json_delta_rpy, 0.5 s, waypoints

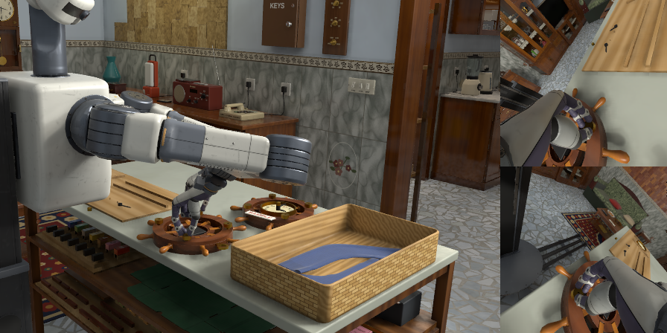R 371 -67 63, 1 0 -100, -37 93 0, 8, tips 15 36 125, 24 59 126, 7 59 126, -10 40 66, -21 39 59. L 522 63 63, 0 -1 -100, 78 -62 1, 5, tips 15 -36 124, 25 -57 126, 6 -56 124, -10 -40 66, -22 -39 60. Base. Camera -483 -1149 599, 69 68 -25, 71 -70 3

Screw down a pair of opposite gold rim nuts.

{"right": {"position": {"x": -0.5, "y": -0.6, "z": 6.3}, "rotation": {"roll": -0.2, "pitch": 0.4, "yaw": 6.5}, "thumb": {"thumb_x": 3.4, "thumb_y": -0.6, "thumb_z": 0.2}, "index": {"index_x": -0.1, "index_y": -0.6, "index_z": -0.1}, "middle": {"middle_x": -1.0, "middle_y": -3.0, "middle_z": -0.9}, "ring": {"ring_x": 0.0, "ring_y": 0.1, "ring_z": 0.0}, "little": {"little_x": 0.2, "little_y": 0.0, "little_z": 0.0}}, "left": {"position": {"x": -0.9, "y": 0.5, "z": 4.7}, "rotation": {"roll": 0.2, "pitch": 0.0, "yaw": 6.5}, "grip": 0.13, "thumb": {"thumb_x": -0.1, "thumb_y": 0.9, "thumb_z": -0.3}, "index": {"index_x": -1.0, "index_y": 0.0, "index_z": 0.0}, "middle": {"middle_x": 1.0, "middle_y": -11.5, "middle_z": 5.0}, "ring": {"ring_x": 0.0, "ring_y": 0.0, "ring_z": -0.4}, "little": {"little_x": 0.6, "little_y": 0.0, "little_z": -0.8}}}
